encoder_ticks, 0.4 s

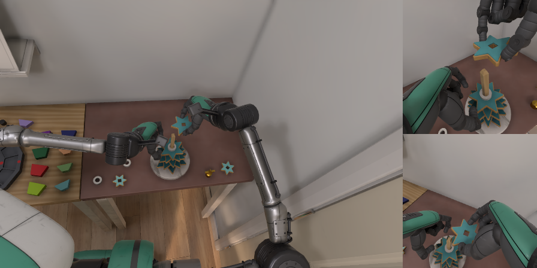R joints -16 94 54 108 112 -70 23, 493 -310 1047, -7 40 -92, 99 15 -1, 27, tips 16 16 125, 15 72 125, 6 45 63, -10 43 56, -22 42 51. L joints 116 -1 -92 93 -119 69 -71, 469 -246 943, -2 -43 -90, -100 4 1, 27, tips 16 -18 107, 17 -75 108, 6 -44 69, -10 -41 61, -22 -41 55. Torso joints 155. Base. Camera 103 -249 1667, 49 -15 -86, -3 -99 15
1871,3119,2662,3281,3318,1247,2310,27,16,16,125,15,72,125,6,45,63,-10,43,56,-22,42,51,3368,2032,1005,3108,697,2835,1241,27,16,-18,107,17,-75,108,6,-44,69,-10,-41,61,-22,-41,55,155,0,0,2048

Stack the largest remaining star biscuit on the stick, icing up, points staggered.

1871,3119,2662,3281,3319,1247,2311,13,16,21,124,15,67,124,6,45,65,-10,42,58,-21,41,52,3336,2095,916,3269,604,2986,1541,27,16,-18,107,17,-76,108,6,-44,74,-10,-40,66,-22,-40,59,155,0,0,2048
